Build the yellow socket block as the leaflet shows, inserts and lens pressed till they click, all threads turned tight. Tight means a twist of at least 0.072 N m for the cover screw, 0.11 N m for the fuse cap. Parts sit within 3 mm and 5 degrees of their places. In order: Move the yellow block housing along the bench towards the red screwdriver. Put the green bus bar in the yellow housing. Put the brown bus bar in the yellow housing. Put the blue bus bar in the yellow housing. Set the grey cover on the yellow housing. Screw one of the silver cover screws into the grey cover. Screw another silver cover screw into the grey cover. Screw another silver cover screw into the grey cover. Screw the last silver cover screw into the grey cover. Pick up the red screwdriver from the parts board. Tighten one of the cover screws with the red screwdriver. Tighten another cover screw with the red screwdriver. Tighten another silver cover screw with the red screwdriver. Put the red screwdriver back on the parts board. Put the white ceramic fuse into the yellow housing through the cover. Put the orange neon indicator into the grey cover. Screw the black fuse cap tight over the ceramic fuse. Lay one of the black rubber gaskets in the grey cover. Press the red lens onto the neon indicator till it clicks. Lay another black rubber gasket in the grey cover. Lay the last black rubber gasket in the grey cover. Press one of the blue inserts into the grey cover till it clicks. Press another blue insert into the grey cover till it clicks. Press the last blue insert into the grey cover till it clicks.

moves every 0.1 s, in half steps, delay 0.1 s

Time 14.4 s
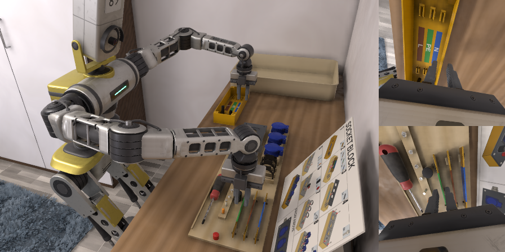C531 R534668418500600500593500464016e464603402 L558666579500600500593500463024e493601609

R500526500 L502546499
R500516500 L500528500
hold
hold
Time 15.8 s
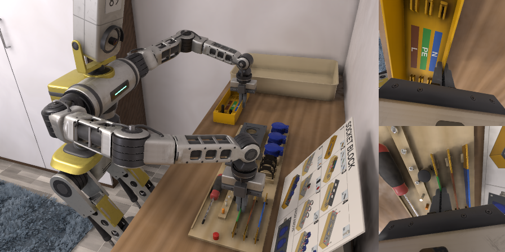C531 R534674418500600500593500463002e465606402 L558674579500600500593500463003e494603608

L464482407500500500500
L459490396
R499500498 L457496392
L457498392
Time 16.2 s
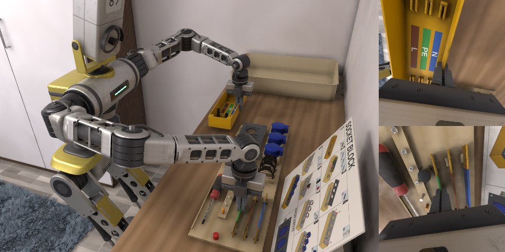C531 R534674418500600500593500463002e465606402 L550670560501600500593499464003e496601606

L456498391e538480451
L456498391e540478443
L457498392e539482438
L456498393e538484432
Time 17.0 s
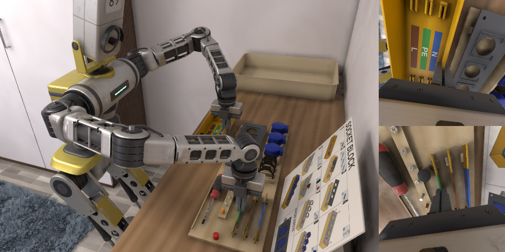C531 R534674417500600500593500463002e465606402 L531670512501600500593499464003e512594579

L457496392e519496401
L456498393e512498401
L457498395e505500401
L461498402e499504407
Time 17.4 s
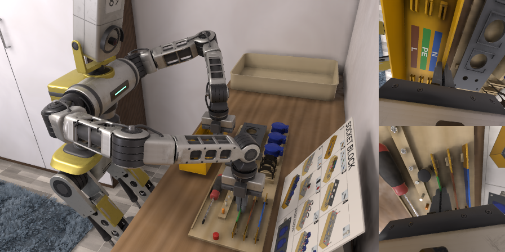C531 R534674417500600500593500463002e465606402 L522670489501600501593500464003e516593557

L472512432e498512436
L487524468e500516465
L499524491e501512486
L499518498
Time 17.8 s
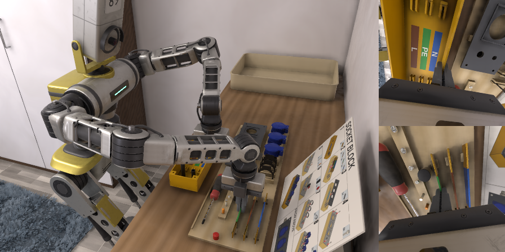C531 R534674417500600500593500463002e465606402 L516673473501600500593499464003e516595542

hold
L501500502501500502500
hold
hold
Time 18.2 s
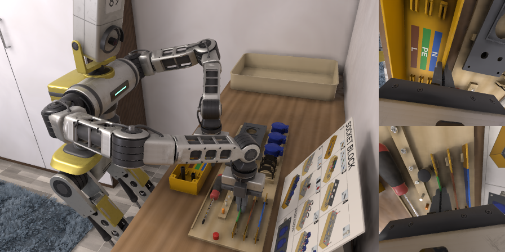C531 R534674417500600500593500463002e465606402 L516675473500600500593500464003e516596541

L498500501500500500517
hold
hold
hold
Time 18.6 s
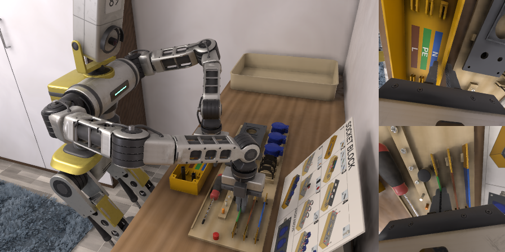C531 R534674417500600500593500463002e465606402 L515675473500600500593500464020e516596541

L500498500
L500486500
L500468500
L500454500
L501446502
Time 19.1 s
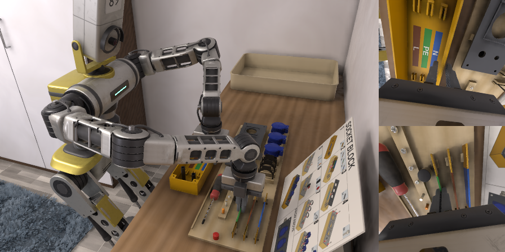C531 R534674417500600500593500463002e465606402 L515672473500600500593500464020e516594542

L503442505500492500500
L506442510500480500540
L513456518501464502540
L520472528501448502540
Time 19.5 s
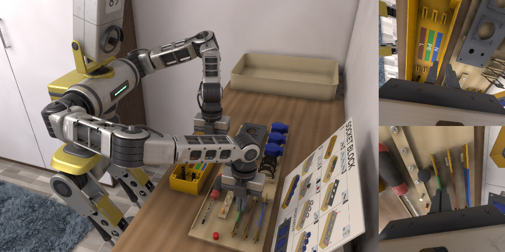C531 R534674417500600500593500463002e465606402 L516659474500600500596500470022e514588545

L528486537500428500540
R500496500 L534492547500410500540e495480541
R500484500 L537498552500400500511e493480542
R499466503 L538500554500398500500e493484542
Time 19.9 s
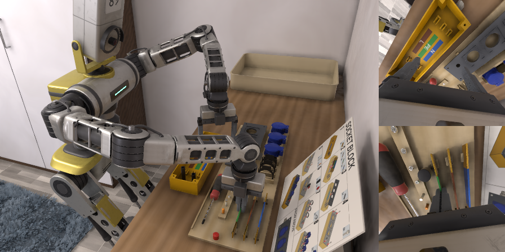C531 R534674417500600500593500463002e465606402 L522655482500600500597500523102e514584552

R497438511 L536500555500398500500
R490420525 L538500554502398499500
R475434558 L538500554502396499500
R464462590 L537500552500396500500
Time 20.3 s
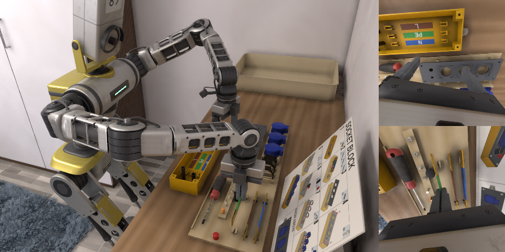C531 R533662420500600500593500463002e463599401 L530655494500600500553500585103e512581562

R458484608 L537500552500398500500e488488531
R454496613 L538500554500398500500e492498533
R453500614 L538500554500398500500e494508536
R455500614501498502500 L538502554500398500500e498522539
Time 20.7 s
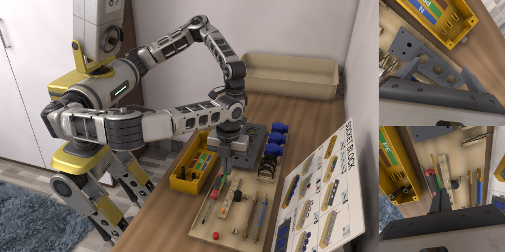C531 R524657442500600500593499463002e464594403 L539655506500600500478500598103e510580569

R455498614 L537500552502400499500e498520534
R454498613 L535500549502406499500e497516530
R453502611 L525506536500428500500e499518522
R458506603 L516512523500452500500e501516513
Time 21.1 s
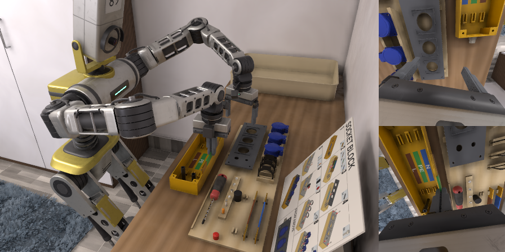C531 R514657467500600500593500464002e469591412 L547655517500600500417500556103e509584577

R471520572 L507510512500476500500e500506504
R485534537 L502502503
R494528513
hold
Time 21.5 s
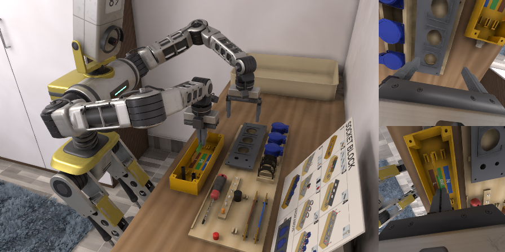C531 R507661484500600500593500464002e473592422 L549657521500600500407500536103e509586579

hold
hold
hold
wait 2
R501520502
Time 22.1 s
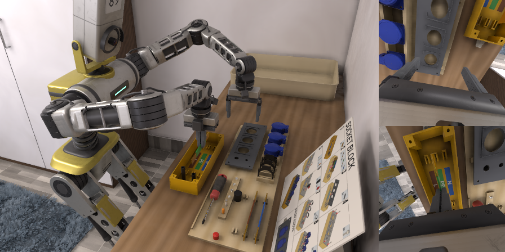C531 R507663484500600500593500464002e474592422 L549657521500600500407500536103e509586579

R501538502499502498500
R501544502e506514506
R500538500e505512504
R500528500
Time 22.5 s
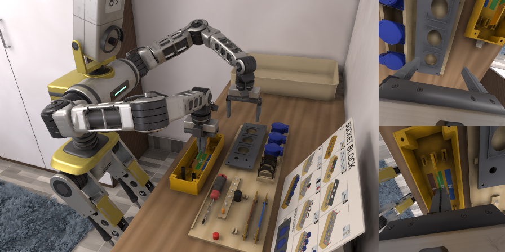C531 R508670484500600500593499463002e475595423 L549657521500600500407500536103e509586579

R500522500
R500518500
R500516500
hold
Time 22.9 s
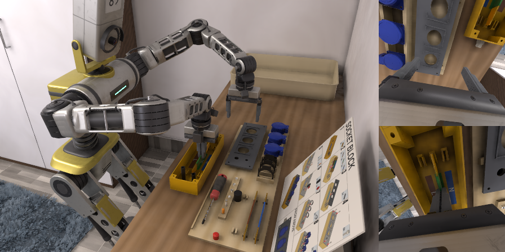C531 R508675484500600500593499463002e476598423 L549657521500600500407500536103e509586579

R500502500
hold
hold
R500500500500500500510
R500500500500500500508
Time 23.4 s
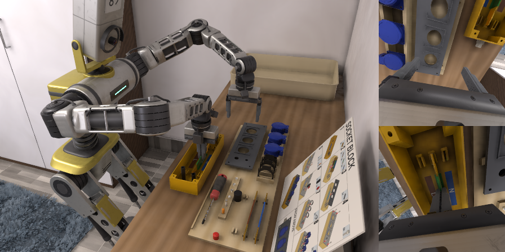C531 R508676484500600500593499463003e476598423 L549657521500600500407500536103e509586579

hold
hold
R500492500
R500476500
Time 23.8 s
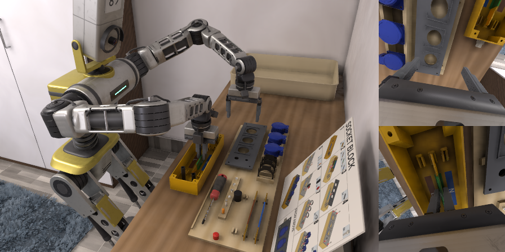C531 R508676484500600500593499463010e476598423 L549657521500600500407500536103e509586579

R500460500
R500450500
R506444487500500500506
R515440467
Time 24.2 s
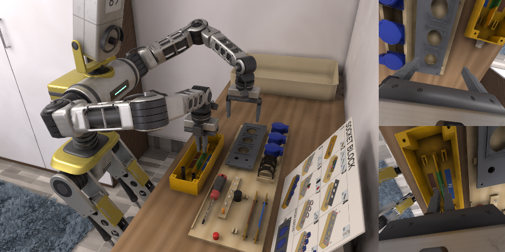C531 R508666484501600500593499463010e475594423 L549657521500600500407500536103e509586579

R528452443
R540478417
R548496402
R548502398
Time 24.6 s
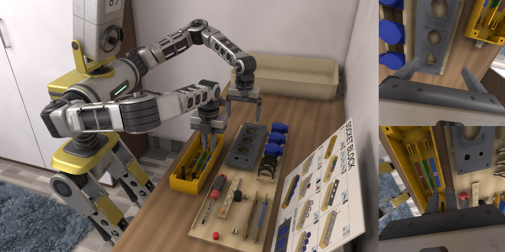C531 R515658469500600500593499463016e470591415 L549657521500600500407500536103e509586579

R549502400
R549502400500500500500
R547502401
R547500401
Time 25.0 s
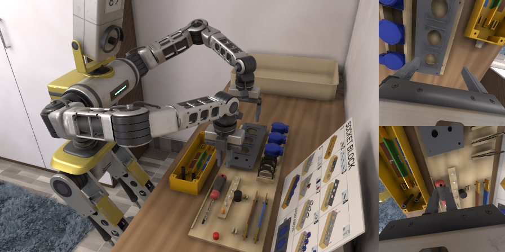C531 R525659447500600500593500463016e466595407 L549657521500600500407500536103e509586579

R549498400
R549500400
R545508409
R539522422
